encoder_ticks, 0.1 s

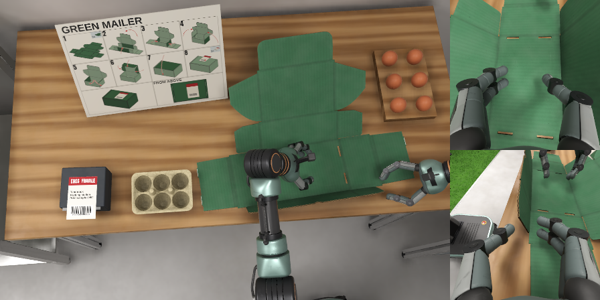R joints 19 28 91 84 -98 7, 511 -212 59, 5 82 -57, 99 5 15, 36, tips 0 -26 144, 12 27 145, -12 27 145. L joints 40 -14 71 26 -101 11, 613 -11 53, 6 -60 -79, -99 4 -11, 56, tips 0 38 146, 12 -36 147, -12 -36 147. Torso joints 620. Base. Camera 330 277 1322, 28 -6 -96, -20 -98 0
2266,2371,3078,3009,932,2132,36,0,-26,144,12,27,145,-12,27,145,2505,1894,2859,2348,899,2173,56,0,38,146,12,-36,147,-12,-36,147,620,0,0,2048

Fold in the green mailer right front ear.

2269,2365,3071,2999,922,2110,45,0,-32,145,12,31,146,-12,30,146,2504,1893,2860,2347,899,2173,57,0,37,146,12,-36,147,-12,-36,147,620,0,0,2048
